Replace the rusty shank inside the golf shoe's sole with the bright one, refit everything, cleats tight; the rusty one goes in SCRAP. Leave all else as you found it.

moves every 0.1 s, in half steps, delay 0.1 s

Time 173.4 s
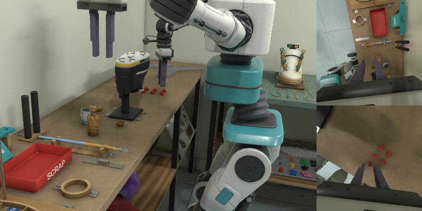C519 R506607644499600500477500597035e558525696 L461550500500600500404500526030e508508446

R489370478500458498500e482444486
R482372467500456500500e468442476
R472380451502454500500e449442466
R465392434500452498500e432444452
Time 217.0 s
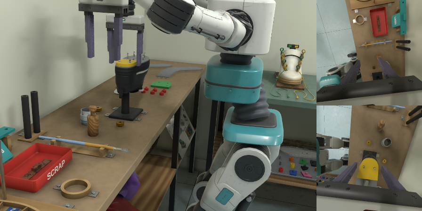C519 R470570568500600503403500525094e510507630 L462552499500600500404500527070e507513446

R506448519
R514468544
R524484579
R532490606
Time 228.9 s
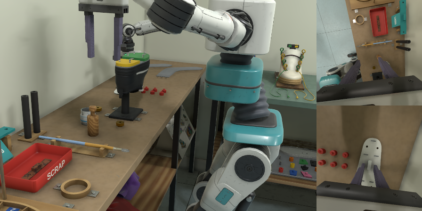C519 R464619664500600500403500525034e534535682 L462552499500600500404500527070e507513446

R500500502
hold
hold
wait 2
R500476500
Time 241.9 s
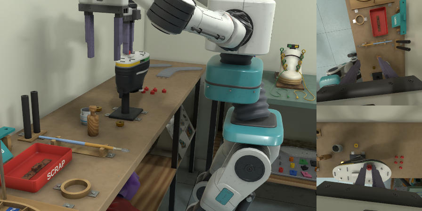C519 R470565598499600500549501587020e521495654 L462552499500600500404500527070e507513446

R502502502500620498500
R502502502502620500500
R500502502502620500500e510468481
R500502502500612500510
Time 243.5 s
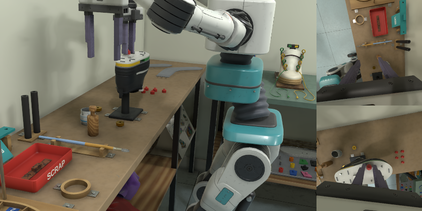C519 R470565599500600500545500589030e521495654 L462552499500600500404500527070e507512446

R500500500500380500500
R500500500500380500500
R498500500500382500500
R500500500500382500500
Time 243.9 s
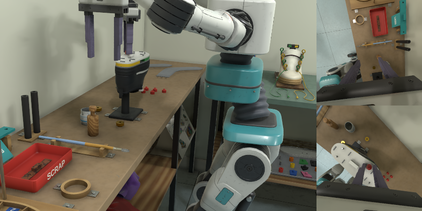C519 R470565599500600500458500591030e520500655 L462552499500600500404500527070e507513446

R500500498500380500500e497514503
R500500500500380500500
R500500500500380500500
R500500500500380500500
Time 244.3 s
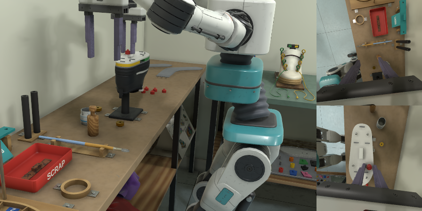C519 R470565598500600500403500524030e518503656 L462552499500600500404500527070e507513446

R500500500500382500500
R500500500500382500500
R500500500500380498500e496510499
R500500500500380500500
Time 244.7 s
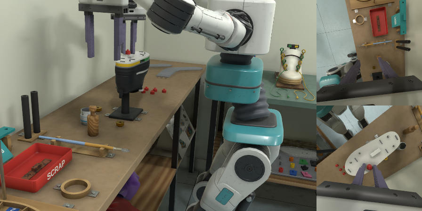C519 R470565599500600500421500439030e517508656 L462552499500600500404500527070e507513446

R502500500500380500500
R502500500502390500471
R498500498500432500500
R500500500500474500500
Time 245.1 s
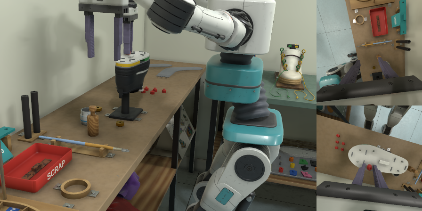C519 R470565598500600500491500400030e516510656 L462552499500600500404500527070e507512446

R500500500
hold
hold
R500500500500510500500
R500500500500550500500
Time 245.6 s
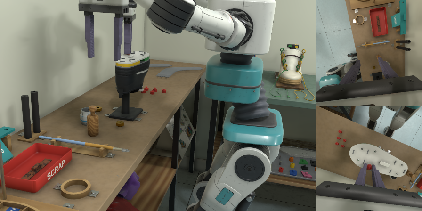C519 R470565598500600500496500400020e516511656 L462552499500600500404500527070e507512446

R500500500500594500500
R500500500500616500500e506482501
R500500500500620500500
R500500500500620500500
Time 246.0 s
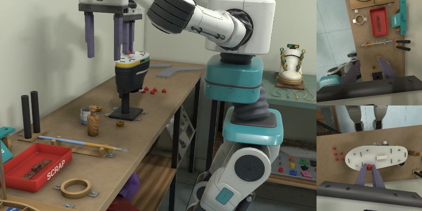C519 R470565598500600500441500419020e517508656 L462552499500600500404500527070e507513446

R500500500500618500500
R500500500500618500500
R500500500500620500500
R500500500500620500500e507478496
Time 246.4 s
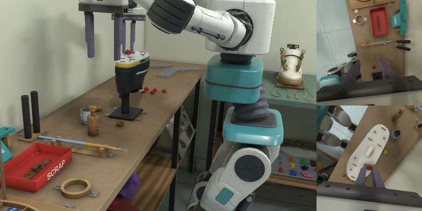C519 R470565598500600500400500495020e518506656 L462552499500600500404500527070e507513446

R500500500500620500500
R500500500500620500500
R500500500500620500500
R500500500500618500500
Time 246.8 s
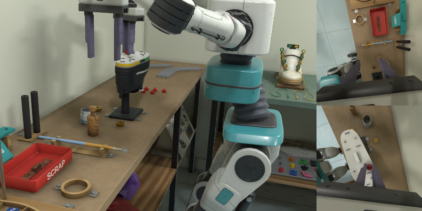C519 R470565598500600500434500575020e519501655 L462552499500600500404500527070e507513446

R500500500500618500500
R500500500500620500500e508474492
R500500502500620500500
R500500502500620500500
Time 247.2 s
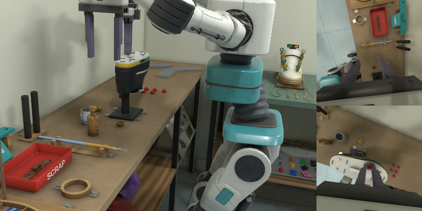C519 R470565598500600500518500598020e521497654 L462552499500600500404500527070e507513446

R500500502500620500500
R500500502500620500500
R500500502500620500500
R500500502500618500500e511470485
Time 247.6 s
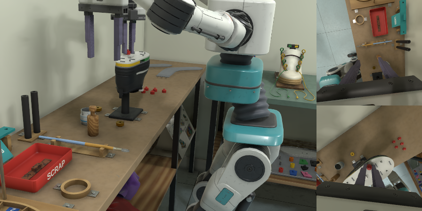C519 R470565598500600500588500547020e522492652 L462552499500600500404500527070e507513446

R500500502500610500500
R500500502500570500500
R500500502502526500500
hold
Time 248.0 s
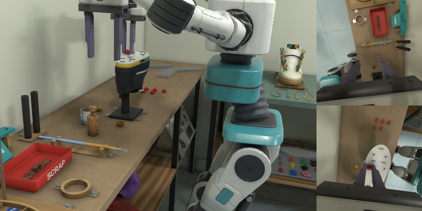C519 R470565598500600500597500475020e524487650 L462552499500600500404500527070e507513446

hold
R500500502500498500510
hold
hold
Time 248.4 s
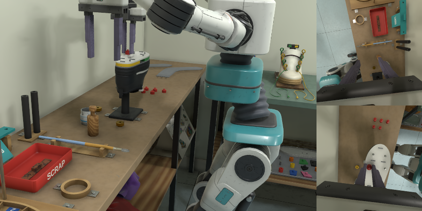C519 R470565598500600500596500474020e524487649 L462552499500600500404500527070e507513446

hold
hold
R500500500500500500500
R500500500500492500500
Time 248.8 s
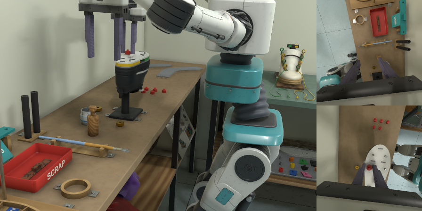C519 R470565599500600500596500474030e524487650 L462552499500600500404500527070e507513446

R500500500500450500500
R500500498500406500500
R500500500500386500500
R500500500500382500500
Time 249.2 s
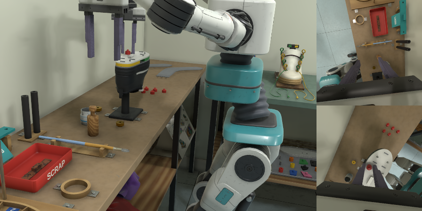C519 R470565598500600500598500520030e523490651 L462552499500600500404500527070e507513446

R500500500500380500500
R500500500500380500500
R500500500500380500500e493518506
R500502500500380500500
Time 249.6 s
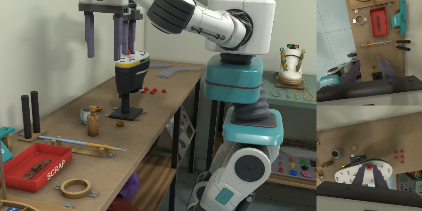C519 R470565599500600500545500589030e521495654 L462552499500600500404500527070e507513446

R500500500500382500500
R500500500500382500500
R500500500500380500500
R500502500500380500500
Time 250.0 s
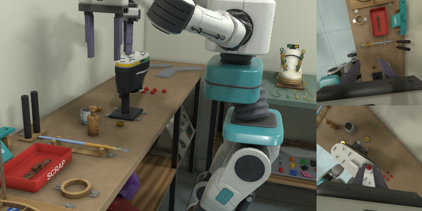C519 R470565599500600500458500591030e520500655 L462552499500600500404500527070e507513446

R500500500500380500500e494514501
R500500500500380500500
R500500498500382500500
R500502500500382500500
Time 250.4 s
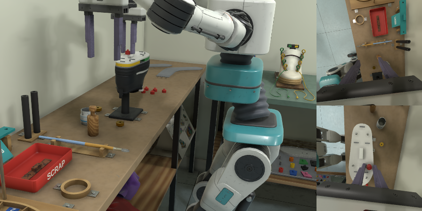C519 R470565598500600500403500523030e518504656 L462552499500600500404500527070e507513446

R500500500500380500500
R500500500500380498500
R500500500500382500500e496510499
R500500500500382500500
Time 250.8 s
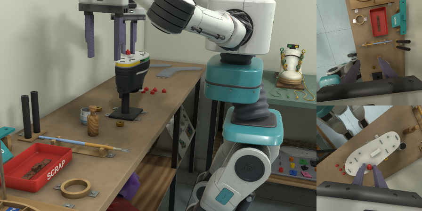C519 R470565598500600500421500439030e517508656 L462552499500600500404500527070e507513446

R500500500500380500500
R500500500500388500471
R500500500500430500500
hold
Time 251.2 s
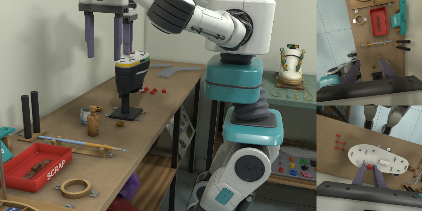C519 R470565599500600500492500400030e516511656 L462552499500600500404500527070e507513446

R500500500502496500500
R500500500502508500500
R500500500502550500500
R500500500500596500500e504484499
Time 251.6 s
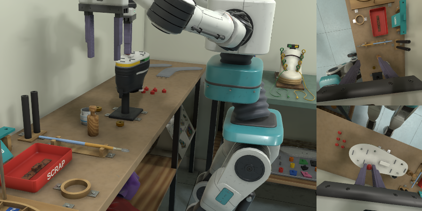C519 R470565598500600500489500401020e516511656 L462552499500600500404500527070e507513446

R500500500500616500500
R500500500500618500500
R500500500502618500500
R500500500502620500500
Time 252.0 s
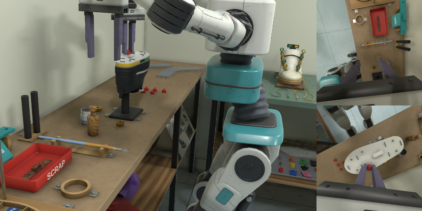C519 R470565598500600500418500443020e517508656 L462552499500600500404500527070e507513446

R500500500500620500500
R500500500500620500500e506480499
R500500500500620500500
R500500500500620500500
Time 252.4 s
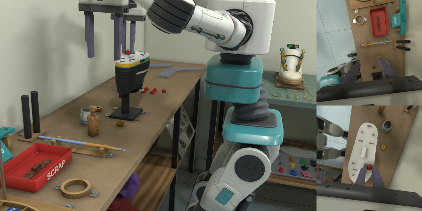C519 R470565598500600500404500529020e518505656 L462552499500600500404500527070e507513446

R500500500500618500500
R500500500500618500500
R500500500500620500500e509476494
R500500500500620500500
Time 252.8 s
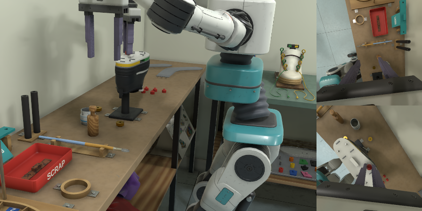C519 R470565598500600500463500593020e519501655 L462552499500600500404500527070e507512446

R500500500500620500500
R500500502500620500500
R500500502500620500500
R500500502500620500500
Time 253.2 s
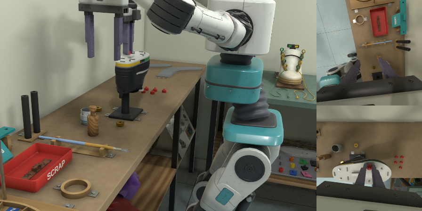C519 R470565598500600500550500587020e521496654 L462552499500600500404500527070e507513446

R500500502500618500500e509472488
R500500502500618500500
R500500502500620500500
R500500502500612500510
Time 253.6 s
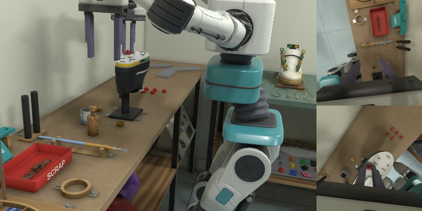C519 R470566598500600500599500516020e523491652 L462552499500600500404500527070e507513446

R500500502500570500509
hold
hold
R500500500500492500500
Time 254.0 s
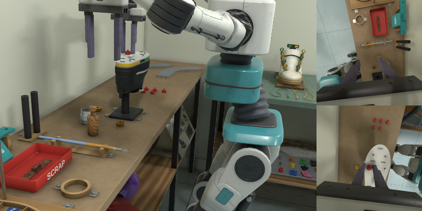C519 R470566599500600500596500474029e524488650 L462552499500600500404500527070e507513446

R500500498500450500500
R500500500500406500500
R498500500500384500500
R498500500500380500500
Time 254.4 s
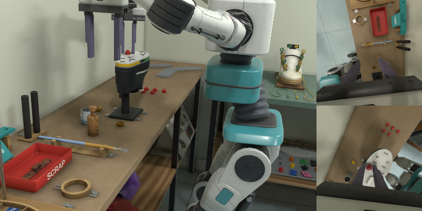C519 R470566599500600500598500520029e523490651 L462552499500600500404500527070e507513446

R500500500500380500500e492520508
R502500500500382500500
R502500500500382500500
R500502500500380500500
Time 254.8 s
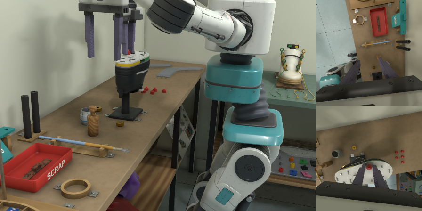C519 R470565598500600500545500589029e521495653 L462552499500600500404500527070e507513446

R498500500500380500500
R500500500500380500500
R500500500498380500500e497514507
R500500500498382500500
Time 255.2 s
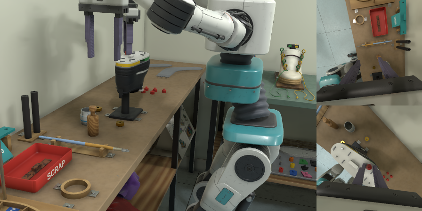C519 R470566598500600500458500591029e519501655 L462552499500600500404500527070e507513446

R500500500500382500500
R500502500500380500500
R500500498500380500500
R500500500500380500500
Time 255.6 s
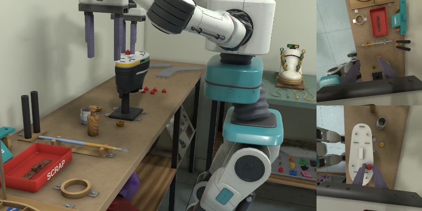C519 R470566599500600500403500524029e518504656 L462552499500600500404500527070e507513446

R500500500500380500500
R500500500500382500500e496510499
R500500500500382500500
R500500500500380500500
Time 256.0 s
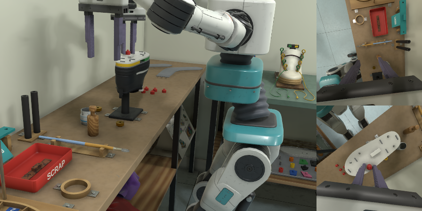C519 R470565599500600500421500439029e517508656 L462552499500600500404500527070e507513446

R502502500500380500500
R500500500500390500500
R500500500500430500500
hold
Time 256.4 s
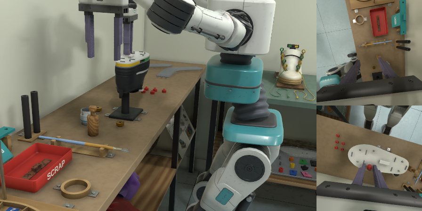C519 R470566599500600500491500400029e516511657 L462552499500600500404500527070e507513446

hold
hold
R500500500502500500471
hold
R500500500500500500500
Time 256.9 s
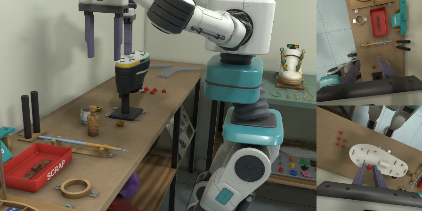C519 R470566599500600500496500400029e516511656 L462552499500600500404500527070e507513446

hold
hold
hold
R500500500500528500500
R500500500500574500500e504486501
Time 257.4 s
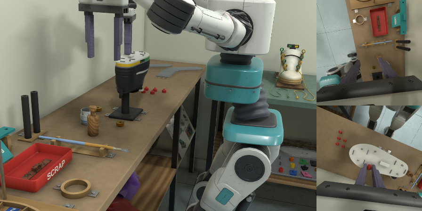C519 R470566598500600500496500400020e516511656 L462552499500600500404500527070e507513446

R500500500500608500500
R500500500500618500500
R500500500500620500500
R500500502500620500500
